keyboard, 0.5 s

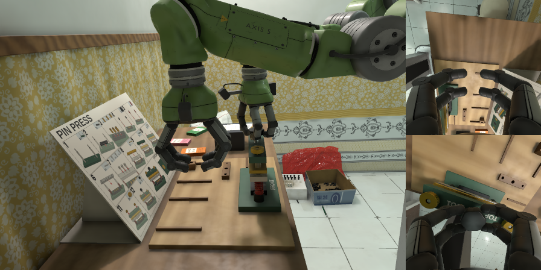R 115 258 744, 0 100 0, -24 0 97, 24, tips 18 -20 129, 18 19 130, -18 18 130, -18 -18 129. L -31 224 506, 0 100 -1, -100 0 6, 20, tips 18 18 131, 18 -18 130, -18 -18 130, -18 18 130. Base. Camera 420, -3 31 95, 100 9 0

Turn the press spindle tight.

R> e9 z11 thumb 0 -6 1 index 0 9 1 middle 0 10 1 ring 0 -10 1
